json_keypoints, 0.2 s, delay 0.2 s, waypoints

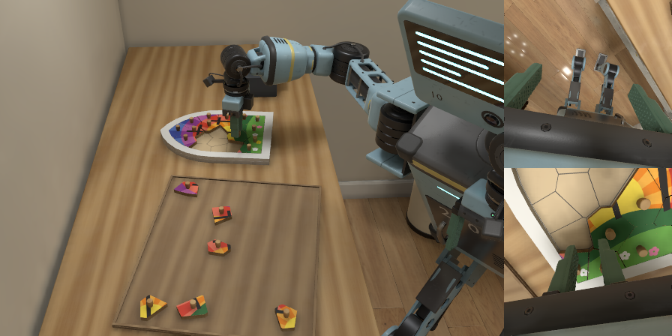R 177 -705 64, 1 0 -100, -83 -56 -1, 27. L 349 107 291, 0 0 -100, 0 -100 0, 110. Base. Camera 1004 322 915, -52 -61 -60, -76 66 -1
{"right": {"points": [176.0, -704.7, 184.3, 196.4, -692.0, 64.5, 157.7, -718.5, 64.2]}, "left": {"points": [349.2, 106.8, 410.8, 349.4, 41.7, 290.8, 349.4, 171.7, 290.7]}, "base": [0.0, 0.0, 0.000]}

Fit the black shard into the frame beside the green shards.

{"right": {"points": [249.4, -639.6, 184.3, 269.8, -627.0, 64.4, 230.5, -652.6, 64.2]}, "left": {"points": [349.4, 107.0, 409.8, 349.5, 41.9, 289.8, 349.4, 171.9, 289.7]}, "base": [-0.8, -0.5, 0.000]}
